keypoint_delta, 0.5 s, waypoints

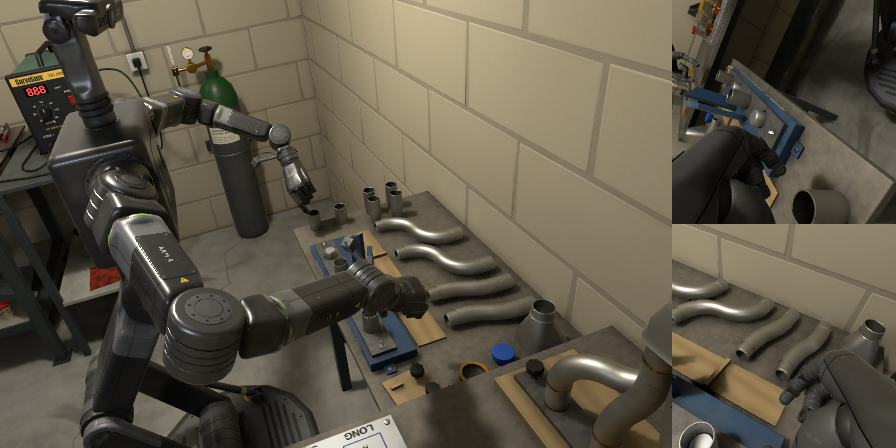R 28 727 798, -20 91 37, 90 3 43, 26, tips 15 18 124, 15 75 126, 6 43 74, -10 40 65, -22 40 58. L -197 785 1365, 34 94 2, -5 -1 100, 36, tips 15 -12 124, 15 -82 125, 6 -44 74, -10 -40 66, -21 -39 60. Base. Camera 876, -7 53 84, 99 13 0

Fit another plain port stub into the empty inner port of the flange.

R540500470505514430494516461t500500500i500500500m500500500r500500500l500499501 L500501500501499504501499495t500500500i500500500m500500500r500500500l500500500 B500500500
